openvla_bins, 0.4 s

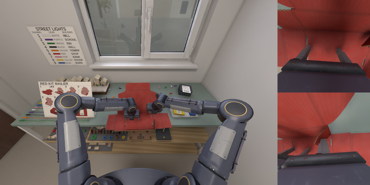R 91 158 767, -25 47 85, 97 17 19, 0. L -52 218 760, 0 63 77, 100 0 0, 90. Base. Head 0 40. Camera 1412, 0 -76 -64

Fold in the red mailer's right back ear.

108 130 149 129 129 128 3 128 128 128 128 128 128 208 128 128 128 128 128
